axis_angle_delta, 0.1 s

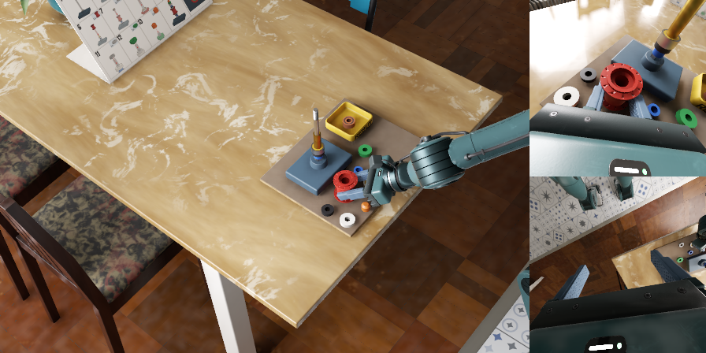R 286 40 364, 0 0 -100, 0 100 0, 110. L 467 480 35, 69 53 -50, 61 -79 0, 38. Camera -449 1240 1573, 54 -32 -78, -60 -79 -9

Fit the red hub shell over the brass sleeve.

right position: 0.0 0.0 0.0
left position: 0.1 0.0 1.9; rotation: 0.82 -0.32 0.46 0.1; gripper: 0.1
